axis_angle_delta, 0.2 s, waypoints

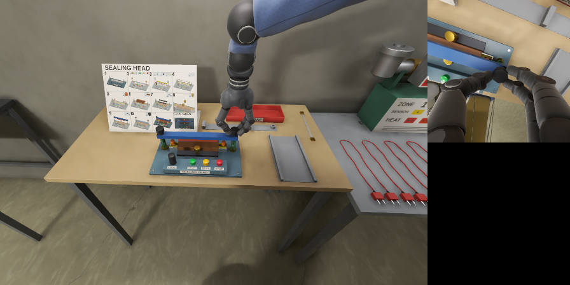R 671 -125 126, 0 0 -100, 15 -99 0, 22, tips 0 -23 176, 15 24 178, -15 19 178. Base. Head -4 43. Camera 138 -11 573, 72 -5 -69, -7 -100 0

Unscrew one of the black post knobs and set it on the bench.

position: -0.1 0.2 0.1; rotation: 0.01 0.00 1.00 25.5; gripper: 0.7; thumb: 0.0 0.9 -0.3; index: 0.0 -1.2 -0.3; middle: 0.0 -0.8 -0.3
base: 0.0 0.0 0.0
